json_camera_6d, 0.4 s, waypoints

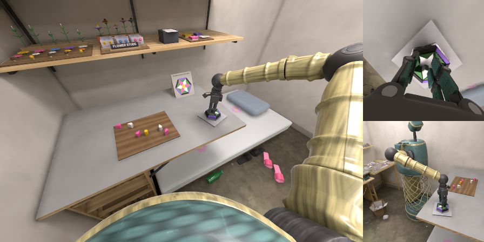R 228 -83 906, 0 71 70, 27 -68 69, 32. Base. Head -10 44. Camera 653, 0 -72 -70
{"arm": {"position": [0.228, -0.083, 0.906], "rotation": [-0.963, -0.191, 0.192, 0.271, -0.676, 0.685], "gripper": 0.032}, "base": [0.000, 0.000, 0.000], "head": [-0.180, 0.771]}

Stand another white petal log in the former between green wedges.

{"arm": {"position": [0.081, -0.067, 0.886], "rotation": [-0.981, -0.141, 0.133, 0.193, -0.689, 0.699], "gripper": 0.032}, "base": [0.000, 0.000, 0.000], "head": [-0.180, 0.770]}
